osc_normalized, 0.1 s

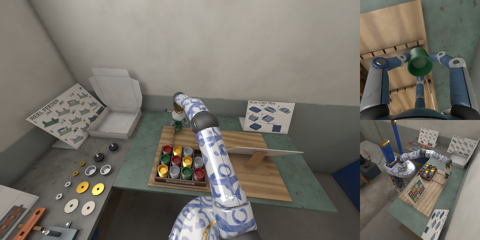R 684 222 904, 16 5 -99, 72 -69 8, 45, tips 0 -30 146, 26 15 146, -27 16 146. Base. Camera 23 158 1567, 73 6 -68, 8 -100 0

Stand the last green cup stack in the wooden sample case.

[-0.035, -0.022, 0.096, 0.000, 0.000, 0.000, 0.57, 0.000, 0.000, 0.000, 0.000, 0.000, 0.000, 0.000, 0.000, 0.000, 0.000, 0.000, 0.000]
